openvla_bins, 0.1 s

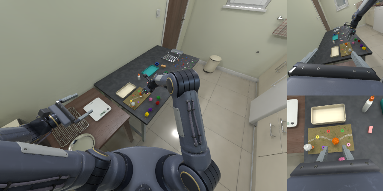R 7 -37 840, -40 30 86, 62 -60 50, 47. L -326 44 513, 52 -48 70, 70 71 -3, 110. Camera 741, 0 -64 -77

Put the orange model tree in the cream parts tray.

128 128 128 128 128 128 108 128 128 128 128 128 128 255
